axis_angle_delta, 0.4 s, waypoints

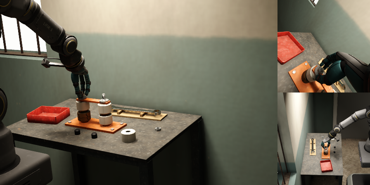R 504 45 908, -1 -1 -100, 98 20 -1, 25, tips 13 20 104, 21 59 105, 5 58 106. Base. Camera -609 -860 1319, 82 50 -28, 51 -86 -6

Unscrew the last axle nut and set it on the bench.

position: 0.1 0.2 0.0; rotation: 0.02 0.00 -1.00 34.7; gripper: 2.6; thumb: 0.0 0.0 0.0; index: 0.0 0.0 0.0; middle: 0.0 0.0 0.0
base: 0.0 0.0 0.0
